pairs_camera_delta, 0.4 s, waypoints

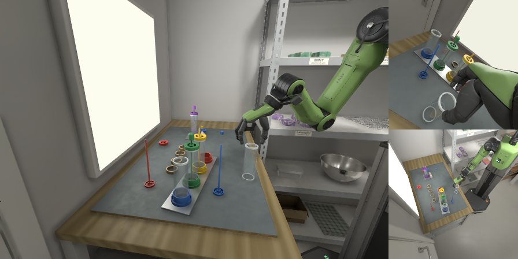R 210 40 644, 0 95 32, -99 -4 12, 56, tips 15 12 124, 24 82 126, 6 82 125, -10 40 66. Base. Camera 412, 0 -95 -32

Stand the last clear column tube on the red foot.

position x=+1 y=+28 z=+10 rotation rx=+0.1 ry=-1.7 rz=-0.6 grip=-13 thumb thumb_x=+0 thumb_y=+3 thumb_z=+0 index index_x=+0 index_y=-9 index_z=+0 middle middle_x=+0 middle_y=-9 middle_z=+0 ring ring_x=+0 ring_y=+0 ring_z=-1 | base forward=+0 left=+0 turn_left=+0.0
